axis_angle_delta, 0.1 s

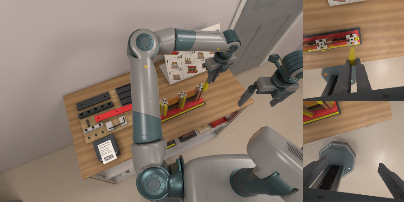R 380 -205 378, 0 0 -100, 0 -100 0, 128. L 545 -49 314, 0 0 -100, 41 -91 0, 11. Base. Camera 24 229 1084, 46 3 -89, 1 -100 -3

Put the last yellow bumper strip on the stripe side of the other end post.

right position: 0.0 0.0 0.0
left position: 0.6 0.2 -0.2; rotation: 0.50 -0.86 -0.01 1.1; gripper: 0.0
base: 0.0 0.0 0.0
